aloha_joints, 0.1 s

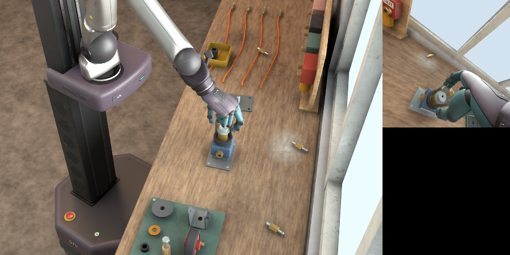R joints 8 16 4 114 32 17 -45, 528 14 142, -1 0 -100, 97 23 -1, 57, tips 15 11 124, 24 82 125, 7 82 126, -10 40 66, -21 39 59. Torso joints 683. Base. Camera 1037 -911 1179, -39 58 -71, 82 57 1
[0.132, 0.272, 0.068, 1.997, 0.559, 0.300, -0.789, 0.59, 0.015, 0.011, 0.124, 0.024, 0.082, 0.125, 0.007, 0.082, 0.126, -0.010, 0.040, 0.066, -0.021, 0.039, 0.059, 0.683, 0.000, 0.000, 0.000]

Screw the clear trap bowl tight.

[0.409, 0.350, 0.295, 1.904, 0.692, 0.524, -1.309, 0.59, 0.015, 0.010, 0.124, 0.024, 0.082, 0.125, 0.007, 0.082, 0.126, -0.010, 0.040, 0.066, -0.021, 0.039, 0.058, 0.683, 0.000, 0.000, 0.000]
